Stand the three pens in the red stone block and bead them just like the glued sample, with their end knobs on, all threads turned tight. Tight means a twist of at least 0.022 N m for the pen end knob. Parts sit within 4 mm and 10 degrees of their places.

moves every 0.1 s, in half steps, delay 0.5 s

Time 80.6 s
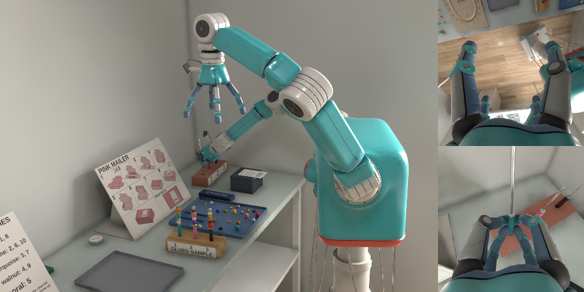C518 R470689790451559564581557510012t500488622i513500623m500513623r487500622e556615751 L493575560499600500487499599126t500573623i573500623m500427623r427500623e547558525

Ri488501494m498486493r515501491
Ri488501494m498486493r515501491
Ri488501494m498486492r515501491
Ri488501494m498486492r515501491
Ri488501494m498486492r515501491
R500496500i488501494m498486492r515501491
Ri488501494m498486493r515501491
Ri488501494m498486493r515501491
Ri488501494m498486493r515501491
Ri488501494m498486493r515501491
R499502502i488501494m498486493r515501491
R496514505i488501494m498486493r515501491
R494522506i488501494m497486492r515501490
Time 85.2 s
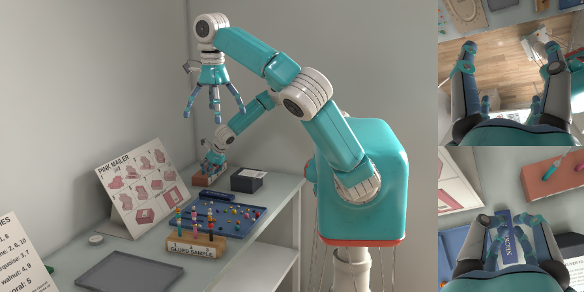C518 R478693755465590527593531519017t500484623i515500622m500515622r485500622e558606750 L493576559499600500487499599126t500573623i573500623m500427623r427500623e547558525

R504502489
R503498499
hold
hold
hold
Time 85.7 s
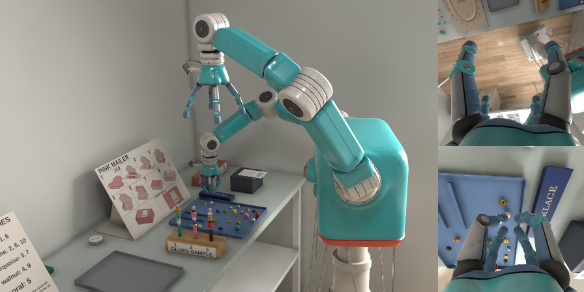C518 R480703730498600501592502539019t500483623i517500623m500516623r484500623e544615741 L493576560499600500487499599126t500573623i573500623m500427623r427500623e547558525

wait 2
R500510500
R501524498
R503538499
R502542501
R501534498
R501518498t500505500i497500500m500496500r504500500
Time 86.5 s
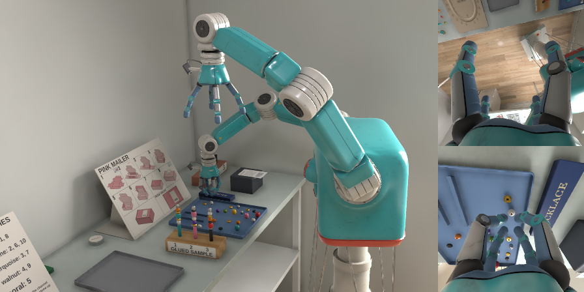C518 R480704728500600500592500539019t500483623i517500623m500516623r484500623e543616740 L493576560499600500487499599126t500573623i573500623m500427623r427500623e547558525

R502506501i496500500m500495500
Rt500505500r505500500
Rt500506500i496500500m500495500r505500500
Rt500500499i501500500m500500499r505500500
Rt500502499i499500500m500497499r501500500
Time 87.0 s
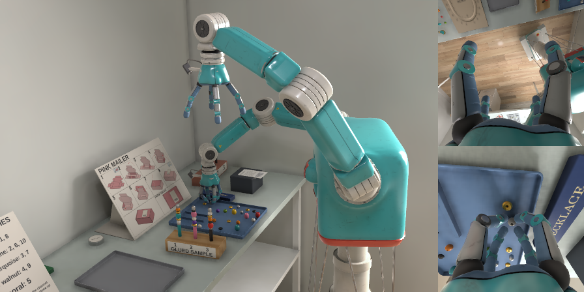C518 R480713728500600500592500539019t500483623i517500623m500516623r484500623e541623739 L493576560499600500487499599126t500573623i573500623m500427623r427500623e547558525

Rt500506496i493500496m500491495r506500496
Rt500510495i487500493m500486493r511500493
Ri488500494m500488494r510500494
hold
R501498498500498500500
Rm500488494
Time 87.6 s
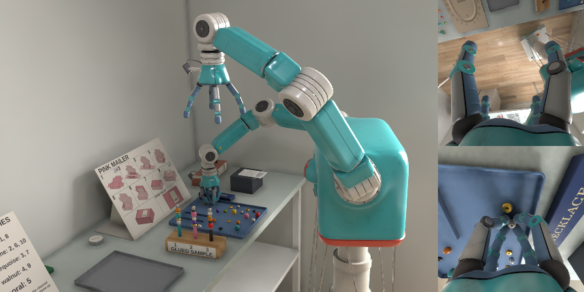C518 R480714728500600500592500539013t500487624i515500623m500514624r489500624e541623738 L493576560499600500487499599126t500573623i573500623m500427623r427500623e547558525

hold
R502494501m500487493r510500494
R502480501t500509495i488500494r511500494
R502460501
R506430506500504500500t500510495m501486493
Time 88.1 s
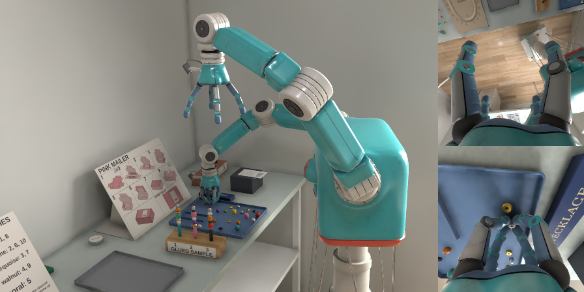C518 R480714728500600500592500540010t500489623i513500622m500512623r489500623e541623738 L493576560499600500487499599126t500573623i573500623m500427623r427500623e547558525

R515404518500506500500e527434520
R533394540500512500500i487500494e548430535
R551396561500520500500i487500493m501485492r512500494e569434546
R564402574500526500500
R569410579501528498500t500511494i486500492m501484491r513500492
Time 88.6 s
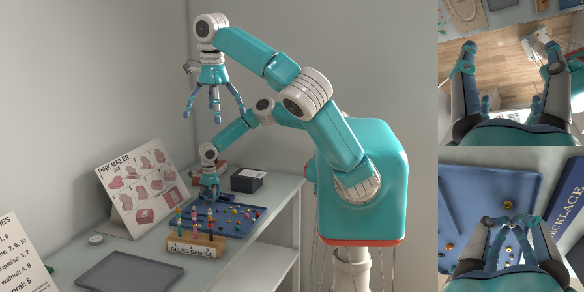C518 R480711728500600500592500540010t500489623i513500622m500512623r490500622e542621739 L493576560499600500487499599126t500573623i573500623m500427623r427500623e547558525

R574424588501532498500m501484491
R579442593500536500500i486500493m501484491r513500493
R583460599500540500500m501485491
R586476602501540498500
R588488605501538498500
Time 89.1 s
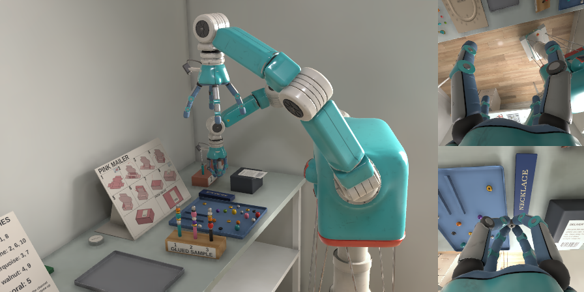C518 R490685740499600500596501526010t500489623i513500622m500512623r490500623e557604749 L493576560499600500487499599126t500573623i573500623m500427623r427500623e547558525

R586494604500536500500
R583496599500532500500
R574498590500526500500
R555498564501516498500
R535498541501508498500
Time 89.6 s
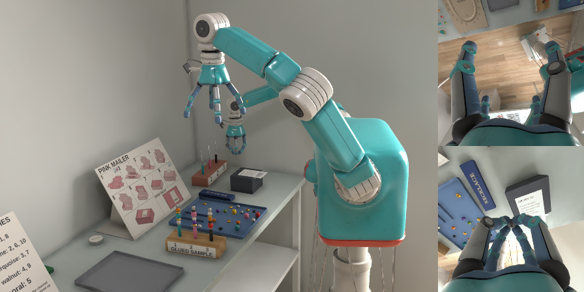C518 R512671766500600500600500493009t500489623i512500623m500512623r490500622e582599759 L493575560499600500487499599126t500573623i573500623m500427623r427500623e547558525

R515496518502504501500
Rm501485492
R500498500
R500498500
hold
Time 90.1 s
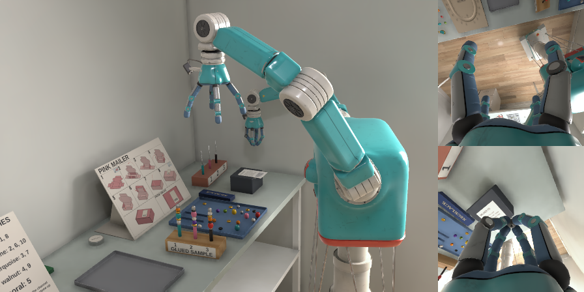C518 R532671790500600499594500467009t500489623i512500623m500512623r490500622e598602762 L493575560499600500487499599126t500573623i573500623m500427623r427500623e547558525

hold
B500500502
B500500508
Ri486500492m501485492 B500500518
Rm501485492 B500500529
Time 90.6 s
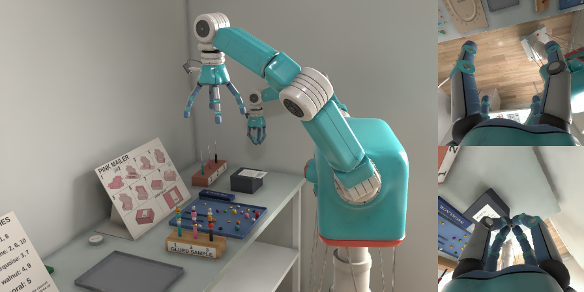C518 R534671792500600500594500465009t500489623i512500623m500512623r490500622e599603763 L493576560499600500487499599126t500573623i573500623m500427623r427500623e547558525

R501496498m501485492 L505496497 B500501537
Rm501485491 B500502543
R496498499m501485491 B500503551
Rm501485492 B500504559
Rm501485492 L503498499 B500505565
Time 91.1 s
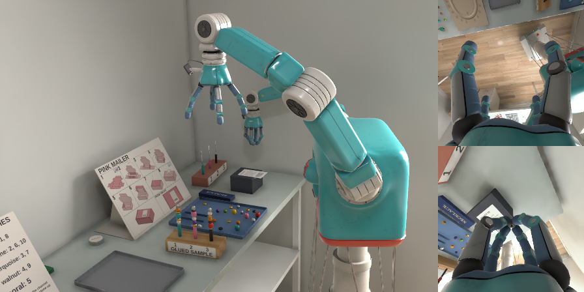C518 R529671791500600500595500468010t500489623i512500623m500512623r490500622e596603763 L495576557499600500484500599126t500573623i573500623m500427623r427500623e549558524

R501498498m501485492 B500507570
Rm501485492 L501498498 B500509574
R498498499m501485492 B500511577
Rm502485492 B501513581
Rm502485491 B501515583
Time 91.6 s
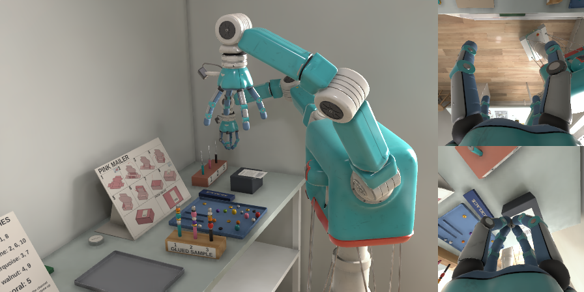C518 R499670776500600500599500485009t500489623i512500622m500512623r490500622e571603761 L508575540499600500466499594126t500573623i573500623m500427623r427500623e565558518

Rm502485491 B501517581
Rm502485491 B501519578
Rm502485492 B501522575
R501498498m502485492 B501524569
Rm502485492 B500526566
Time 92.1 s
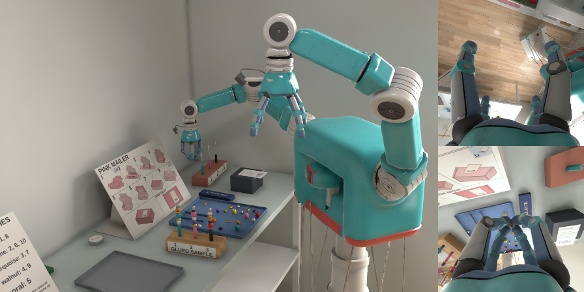C518 R458670742500600500599500514010t500489623i512500622m500512623r490500622e533603749 L534575519499600500441499581126t500573623i573500623m500427623r427500623e594558514

Rm502485492 B500528561
R501498503m502485492 L500498500 B499531558
Rm502485492 B499533552
R501498503m502485491 B498534546
Rm502485491 B498536537
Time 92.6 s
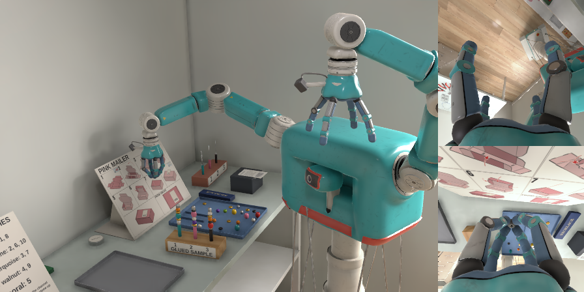C518 R425671695500600500590500543009t500489623i512500622m500512623r490500622e494603724 L564575504499600500420499560126t500573623i573500623m500427623r427500623e624558518

Rm502485491 B498538530
Rm502485492 B497539522
R500498500m502485492 B496540511
R500498506m502485492 L499496504 B496540508
Rm502485492
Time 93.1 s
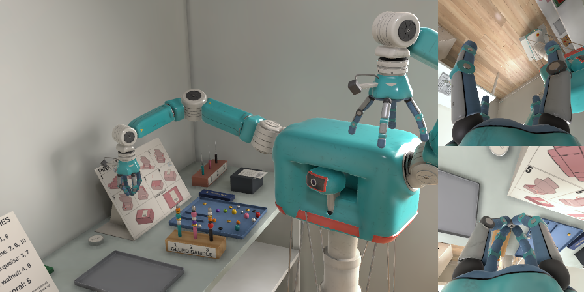C518 R411671657500600500580500561009t500489623i512500622m500512623r490500622e471603698 L587576499499600500409499542126t500573623i573500623m500427623r427500623e643558526

R503496503m502485492r513499493
Ri486499492m502485492r513499493
Ri486499492m502485491r513499493
Ri486499492m502485491r513499493 L499498502
Rm502485492r513499493
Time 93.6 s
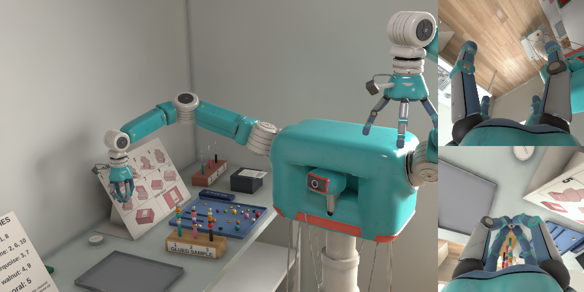C518 R407671645500600500575500566009t500489623i512500622m500512623r490500622e464603688 L593575499499600500407499536126t500573623i573500623m500427623r427500623e649558529

Ri486499492m502485492r513499493
Ri486499492m502485492r513499493
Rm502485492r513499493
Rm502485492r513499493 B500500500
Rm502485492r513499493 B496500500
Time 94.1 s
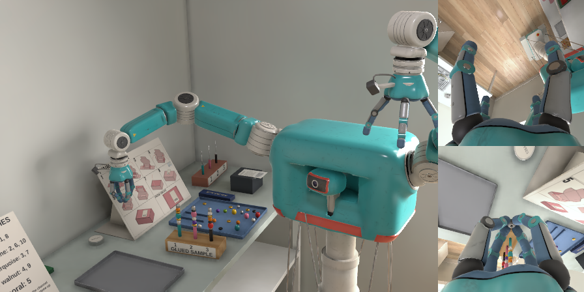C518 R408671645500600500575500566009t500489623i512500622m500512623r490500623e464603688 L593575499499600500407499536126t500573623i573500623m500427623r427500623e649558529

Rm502485492r513499493 B483500505
Rm502485492r513499493 B469500508
Ri486499493m502485492r513499493 B459498514
Ri486499493m502485492r513499493 B450498512
Rm502485492r513499493 B443498510
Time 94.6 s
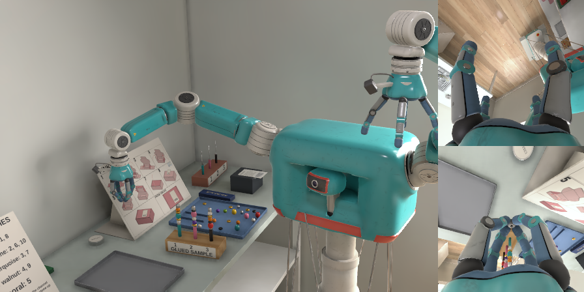C518 R408670648500600500577500564009t500489623i512500622m500512623r490500623e464603688 L591575498499600500407499537126t500573623i573500623m500427623r427500623e648558528

Ri486499492m502485491r513499493 B438498509
Ri486499492m502485491r513499493 B436498507
Ri486499492m502485491r513499493 B436498505
Ri486499492m502485492r513499493 B439498505
Ri486499492m502485492r513499493 B445498504
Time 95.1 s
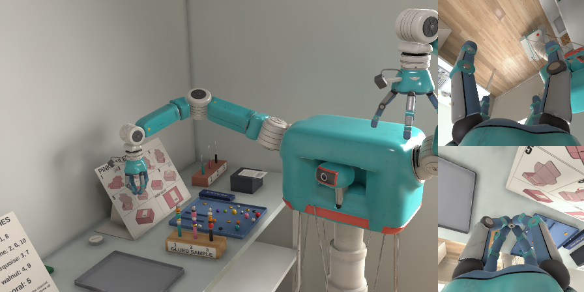C518 R419671663500600500576500565009t500489623i512500623m500512623r490500623e475603703 L603576514499600500407499537126t500573623i573500623m500427623r427500623e658558541

Ri486499492m502485492r513499493 B453498503
Ri486499492m502485492r513499493 B463498502
Ri486499492m502485492r513499493 B474498500
Ri486499492m502485492r513499493 B486498499
Ri486499492m502485491r513499493
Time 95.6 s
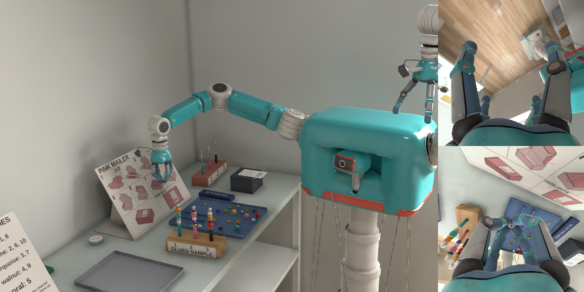C518 R439670688500600500576500565009t500489623i512500623m500512623r490500623e494603729 L624575541499600499407499536126t500573623i573500623m500427623r427500623e678558569

Ri486499492m502485491r513499493
Ri486499492m502485491r513499493
Ri486499492m502485492r513499493
Ri486499492m502485492r513499493
Ri486499492m502485492r513499493
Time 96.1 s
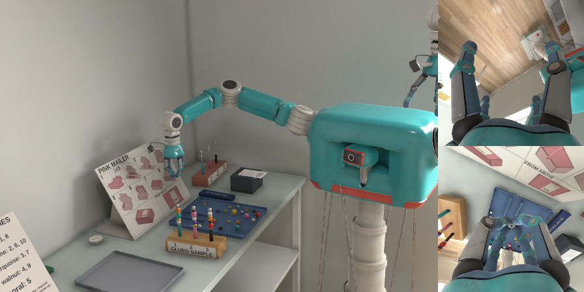C518 R448670699500600500575500566009t500489623i512500622m500512623r490500623e504603742 L634575553499600499406499535126t500573623i573500623m500427623r427500623e689558583

Ri486499492m502485492r513499493
Ri486499492m502485492r513499493
Ri486499492m502485492r513499493
Ri486499492m502485492r513499493 B500500500
Ri486499492m502485491r513499493 B500500494
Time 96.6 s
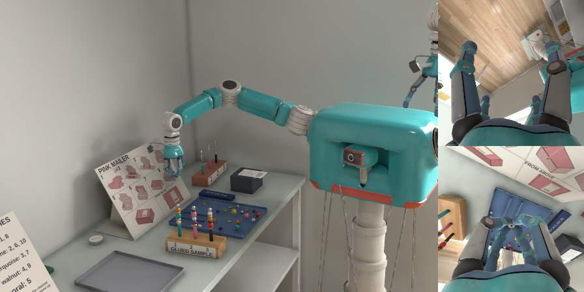C518 R448671699500600500575500566009t500489623i512500622m500512623r490500623e504603742 L633575553499600500406499535126t500573623i573500623m500427623r427500623e689558584

Ri486499492m502485491r513499493 B500500481
Ri486499492m502485491r513499493 B499500464
R502498507i486499492m502485492r513499493 L501496504 B499499450
Ri486499492m502485492r513499493 B499497439
R499498502i486499492m502485492r513499493 L496500499 B500496433
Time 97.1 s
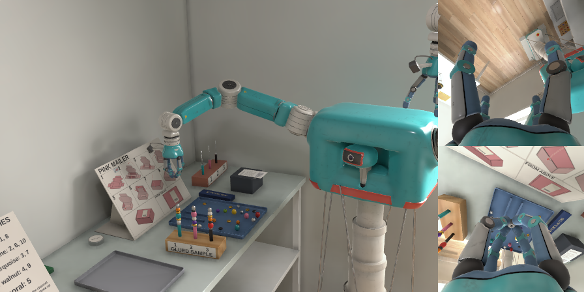C518 R447671699500600500575500566009t500489623i512500622m500512623r490500623e504603742 L633575553499600500407499536126t500573623i573500623m500427623r427500623e689558583

Ri486499492m502485492r513499493 B500495432
Ri486499492m502485492r513499493 B500493439
Ri486499492m502485492r513499493 B499491451
Ri486499492m502485492r513499493 B500489464
R499498497i486499492m502485492r513499493 B501488478
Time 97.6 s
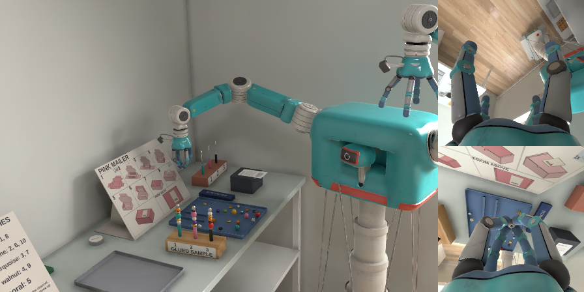C518 R455671728500600500585500553009t500489623i512500622m500512623r490500623e515603759 L614575554499600500413499550126t500573623i573500623m500427623r427500623e677558576

Ri486499492m502485492r513499493
R499498496i486499492m502485492r513499493 L503496499
Ri486499492m502485492r513499493
Ri486499492m502485492r513499493
Ri486499492m502485492r513499493 L502498501
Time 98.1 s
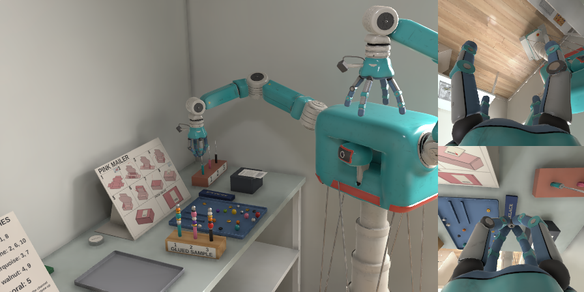C518 R469670759500600500593500537009t500489623i512500622m500512623r490500623e536603779 L594575558499600500424499565126t500573623i573500623m500427623r427500623e658558568

Ri486499492m502485492r513499493
Ri486499492m502485492r513499493
Ri486499492m502485492r513499493
Ri486499492m502485492r513499493
Ri486499492m502485492r513499493 B500500500
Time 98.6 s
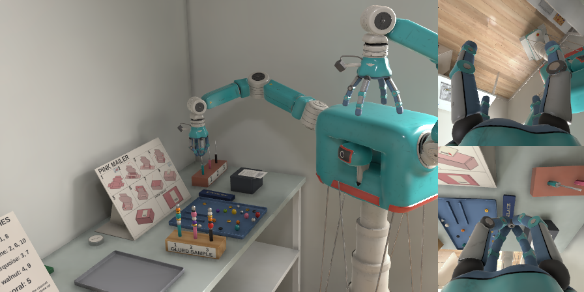C518 R469671759500600500593500536009t500489623i512500622m500512623r490500623e537603780 L594575558499600500424499565126t500573623i573500623m500427623r427500623e657558568

R501496511500504500500i486499492m502485492r513499493
R503494528500508500500i486499492m502485492r513499493
R502494558500516500500i486499492m502485492r513499493
R502492585500526500500i486499492m502485492r513499493
R504490604500532500500i486499492m502485492r513499493
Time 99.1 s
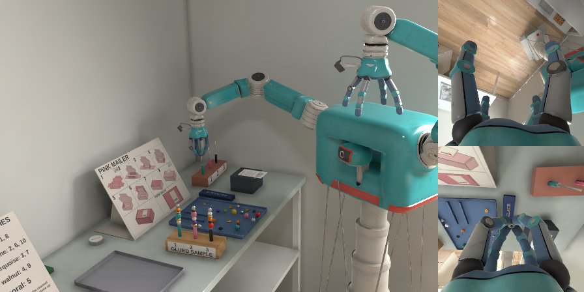C518 R469671759500600500593500536009t500489623i512500622m500512623r490500623e537603780 L594575558499600500424499565126t500573623i573500623m500427623r427500623e657558568

R503488606500532500500i486499492m502485492r513499493
R501490587502526501500i486499492m502485492r513499493
R501494555502516501500i486499492m502485492r513499493
R501496528500508500500i486499492m502485492r513499493
Ri486499492m502485492r513499493
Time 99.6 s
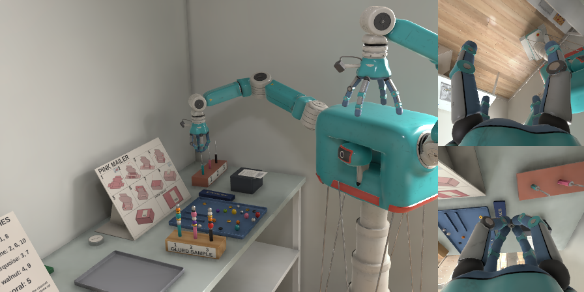C518 R470670773500600500598500521009t500489623i512500622m500512623r490500623e540603783 L593576558499600500424499565126t500573623i573500623m500427623r427500623e657558568

Ri486499492m502485492r512499493
Ri486499492m502485492r512499493
R500498500i486499492m502485492r513499493 L502498501
Ri486499492m502485491r512499493
Ri486499492m502485491r512499493
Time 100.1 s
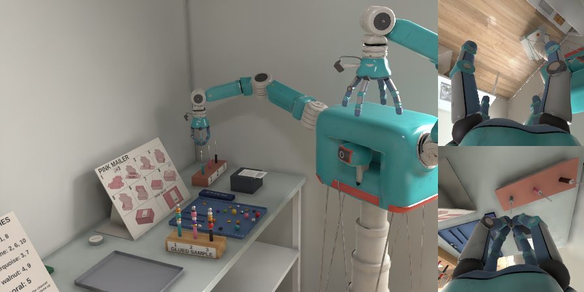C518 R470668790500600500600500504009t500489623i512500622m500512623r490500623e542604785 L593575558499600500424499565126t500573623i573500623m500427623r427500623e657558568

Ri486499492m502485491r512499493
Ri486499492m502485492r512499493
Ri486499492m502485492r512499493
Ri486499492m502485492r512499493
Ri486499491m502485491r512499493
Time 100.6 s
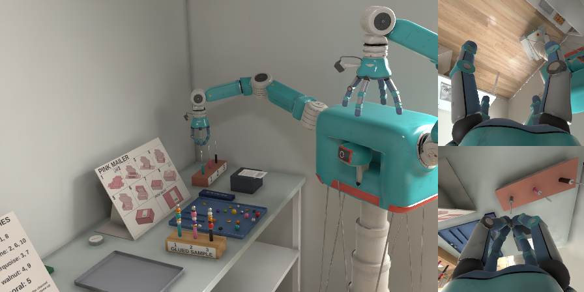C518 R470668790500600500600500505009t500489623i512500622m500512623r490500623e542604785 L594576558499600500424499565126t500573623i573500623m500427623r427500623e657558568

Ri486499491m502485491r512499493
R501498503i486499492m502485491r512499493
Ri486499492m502485492r512499493
Ri486499492m502485492r512499493
R502498501i486499492m502485491r512499493
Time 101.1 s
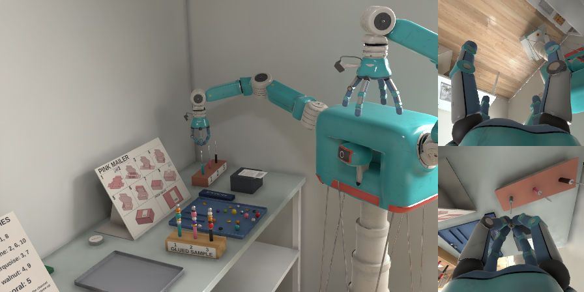C518 R470668790500600500600500505009t500489623i512500622m500512623r490500622e542604785 L594576558499600500424499565126t500573623i573500623m500427623r427500623e657558568

Ri486499492m502485491r512499493
R503502503i486499492m502485491r512499493
R502514501i486499493m502485492r512499493
R501526498i486499493m502485492r512499493
R499528497i486499493m502485492r512499493
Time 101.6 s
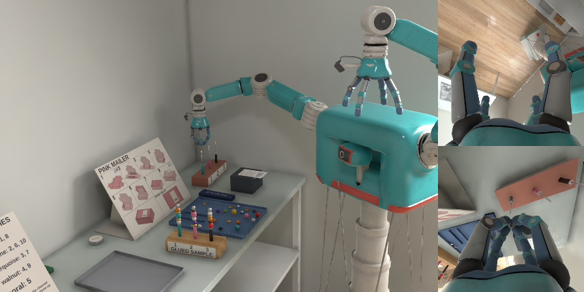C518 R470668790500600500600500505009t500489623i512500622m500512623r490500622e542604785 L594576558499600500424499565126t500573623i573500623m500427623r427500623e657558568

R500524500i486499492m502485491r512499493
R502518501i486499492m502485491r512499493
R502512501i486499492m502485491r512499493
Ri486499492m502485492r512499493
Ri486499492m502485492r512499493
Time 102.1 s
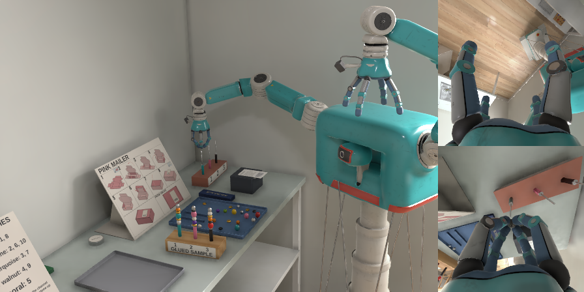C518 R470672790500600500600500505009t500489623i512500622m500512623r490500622e541605784 L594576558499600500424499565126t500573623i573500623m500427623r427500623e657558568

Ri486499492m502485492r512499493
Ri486499492m502485491r512499493
R500502500i486499492m502485491r512499493
R502516501i486499492m502485491r512499493
R502532501i486499492m502485492r512498493
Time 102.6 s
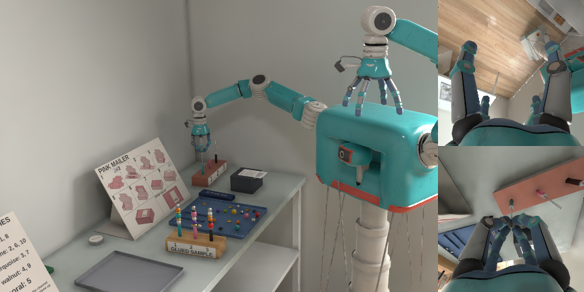C518 R470677790500600500600500505009t500489623i512500622m500512623r490500622e540605784 L594576558499600500424499565126t500573623i573500623m500427623r427500623e657558568

R504550501i486499492m502485492r512498493
R504558501i486498492m502485492r512498493
R504550501i486498492m502485492r512498493
R502534501i486498492m502485491r512498493
R502514501i486498492m502485491r512498493
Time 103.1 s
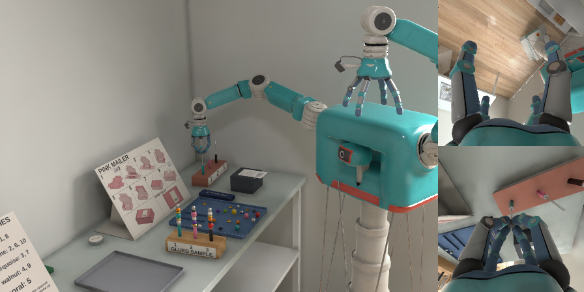C518 R470679790500600500600500505009t500489623i512500622m500512623r490500622e540606784 L594576558499600500424499565126t500573623i573500623m500427623r427500623e657558568

R502502501i486498492m502485491r512498493
Ri486498492m502485492r512498493
Ri486498492m502485492r512498493
Rt500507496i491499495m501490495r508499496
Rt500502499i498500499m500497499r502500499
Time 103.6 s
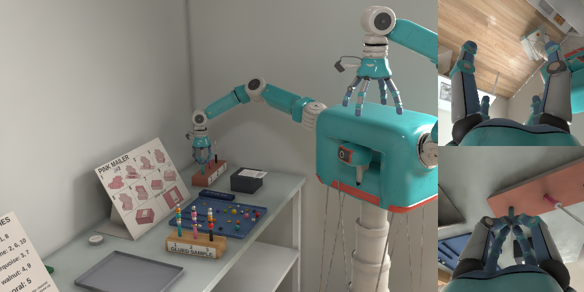C518 R470692790500600500600500505010t500489623i512500622m500512623r490500622e536608782 L594576558499600500424499565126t500573623i573500623m500427623r427500623e657558568

Rt500499500i501500500m500501500r499500500
Rt500498500i502500500m500502500r498500500
Rt500497500i503500500m500503500r497500500
Rt500496500i504500500m500504500r496500500
hold
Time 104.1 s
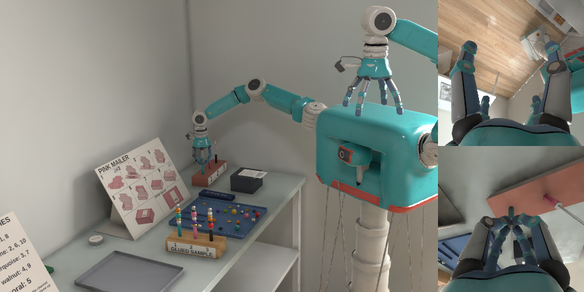C518 R470692790500600500600500505010t500489623i513500622m500512623r489500622e536609781 L594576558499600500424499565126t500573623i573500623m500427623r427500623e657558568

Rt500497500i501500500r497500500
hold
hold
R500494500i500500501r499500501
R500490500
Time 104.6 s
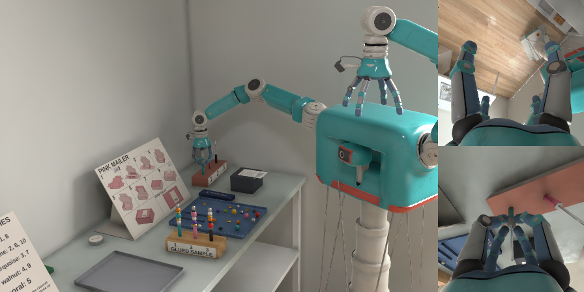C518 R470692790500600500600500505018t500484623i516500623m500516623r485500623e536609781 L594576558499600500424499565126t500573623i573500623m500427623r427500623e657558568

R502480501
R502454501
R500428500
R501410498
R507410492t500503499i497500499m500497499r503500499
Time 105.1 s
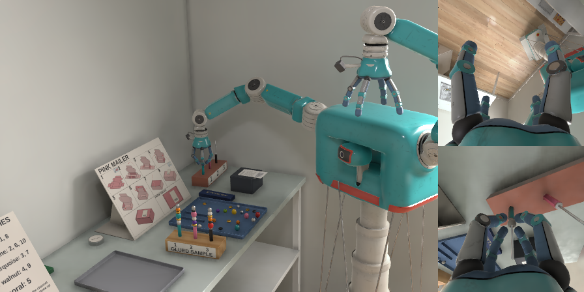C518 R470691790500600500600500505022t500482623i517500623m500517623r483500623e536609781 L594576558499600500424499565126t500573623i573500623m500427623r427500623e657558568

R517436474t500505498i493500497m500494497r507500497
R531466451t500504500i496500500m500496500r504500500
R548486423501498498500t500503499i495500498m500496498r505500498
R562494402500496500500t500499501i502500501m500502501r499500501
R569498392500496500500t500501499i498500499m500498499r502500499
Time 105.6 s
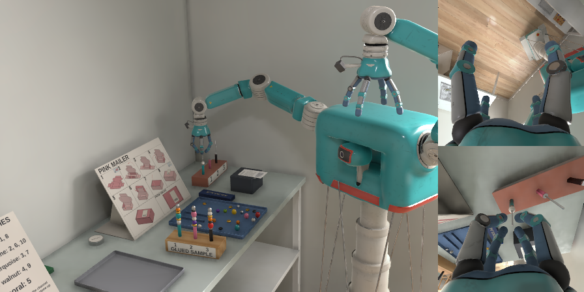C518 R470675789500600500600500505022t500482623i517500624m500517623r483500624e540606784 L594575558499600500424499565126t500573623i573500623m500427623r427500623e657558568

R570498390498496499500t500499500i502500501m500502501r498500501
R570502390499496497500t500502499i498500499m500499499r502500499e508506507
R570508390499494497500t500505498i493500497m500493497r507500497
R570516390498494499500t500509496i488500493m500488494r513500493
R571526393498496499500i489500494
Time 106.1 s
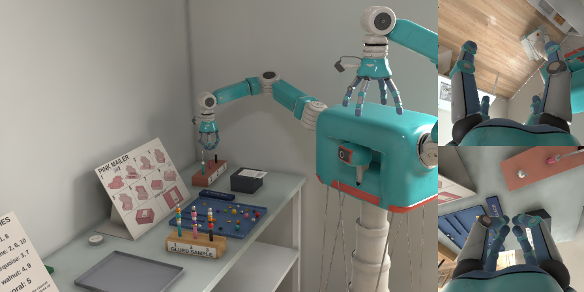C518 R482669770499600501600501507013t500486623i512500622m500513622r488500622e550604790 L594576558499600500424499565126t500573623i573500623m500427623r427500623e657558568

R569534394500496500500t500496502i506500503m500505503r494500503
R565542397501496498500t500495503
R562554402499496497500
R560562406498498499500
R559568410498498499500i501500501e423508422
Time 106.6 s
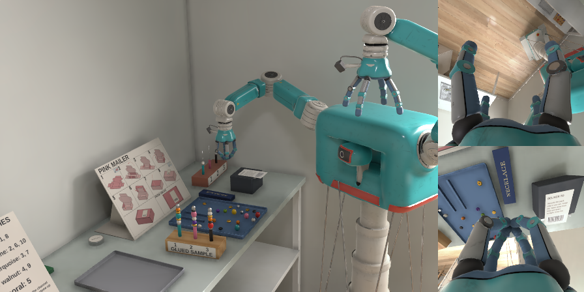C518 R500672741500600500599500511003t500492620i507500619m500508620r494500620e551604791 L594576558499600500424499565126t500573623i573500623m500427623r427500623e657558568

R555572415e421514409
R548570423500498500500
R542562436
R530544455
R519524475
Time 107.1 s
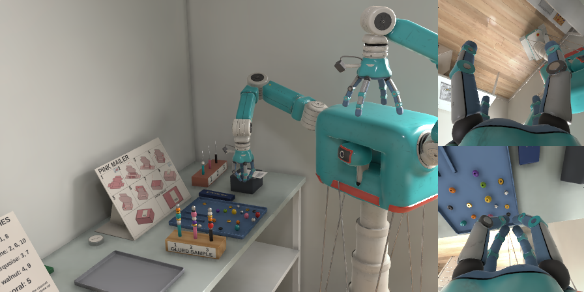C518 R517686713500600501599500515013t500487623i513500623m500513623r487500623e536603779 L594576558499600500424499565126t500573623i573500623m500427623r427500623e657558568

R509508490
R503500499
hold
hold
hold
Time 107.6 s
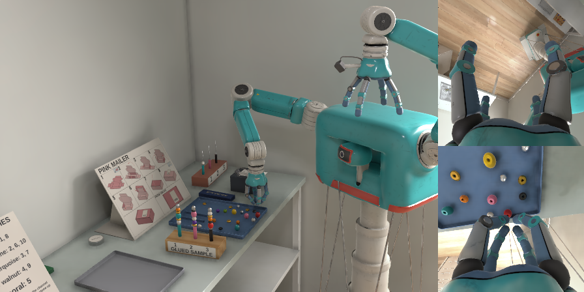C518 R527703696500600501599499516013t500487623i513500623m500513623r487500623e518610757 L594576558499600500424499565126t500573623i573500623m500427623r427500623e657558568

hold
hold
R497514497
R496530494
R497536495
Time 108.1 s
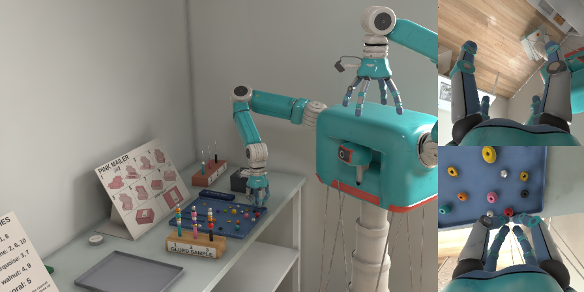C518 R528703695500600500599500516013t500487623i513500623m500513623r487500623e517611755 L594576558499600500424499565126t500573623i573500623m500427623r427500623e657558568

R498530499
R497518503
R493508508
R490502511
R489498515e505492510
R489498515
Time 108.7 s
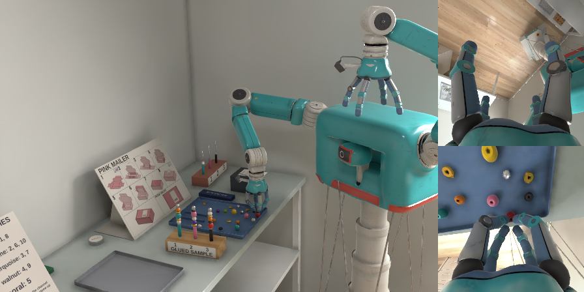C518 R527709694500600500599500516013t500487623i513500623m500513623r487500623e516614752 L594576558499600500424499565126t500573623i573500623m500427623r427500623e657558568

R490498511
R496498507
R499498504
Rm500500501
hold
